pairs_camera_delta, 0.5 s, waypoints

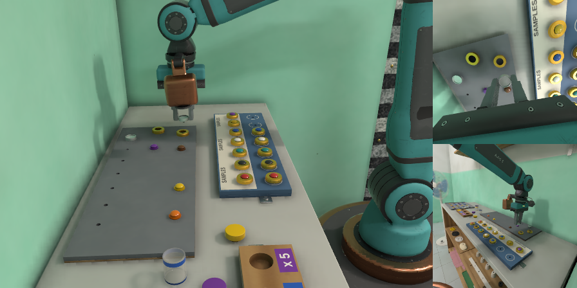R -81 -72 964, 1 91 42, 100 -2 2, 26. Camera 414, -2 -91 -42

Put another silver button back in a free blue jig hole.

position x=+149 y=-24 z=+57 rotation rx=+0.1 ry=+0.2 rz=-0.2 grip=-26
